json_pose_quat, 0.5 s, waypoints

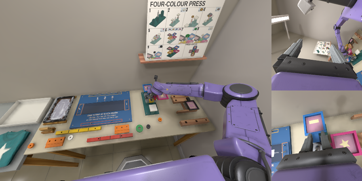R 615 -212 955, 62 -2 -79, -3 -100 0, 29. L 215 253 1434, 14 -97 20, 0 -20 -98, 94. Base. Head -8 49. Camera 127 -11 1538, 65 -10 -75, -15 -99 0
{"right": {"position": [0.615, -0.212, 0.955], "rotation": [0.006, 0.945, -0.013, 0.327], "gripper": 0.029}, "left": {"position": [0.215, 0.253, 1.434], "rotation": [0.043, -0.056, 0.630, -0.773], "gripper": 0.094}, "base": [0.000, 0.000, 0.000], "head": [-0.146, 0.854]}

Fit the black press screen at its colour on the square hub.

{"right": {"position": [0.575, -0.406, 0.948], "rotation": [0.004, 0.956, -0.012, 0.293], "gripper": 0.050}}
